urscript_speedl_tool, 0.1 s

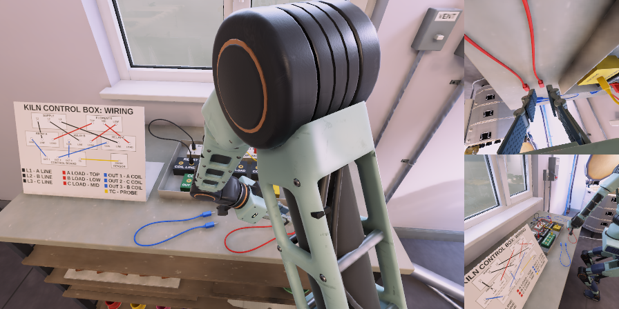R 150 542 391, 72 67 19, -26 1 97, 26. Base. Camera 589, 0 63 77, 100 0 0

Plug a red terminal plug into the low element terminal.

speedl(in_tool([0.015, -0.006, 0.066, 0.00, 0.00, 0.00]), a=5)
rq_move(207)
set_base([0.000, 0.000, 0.00])
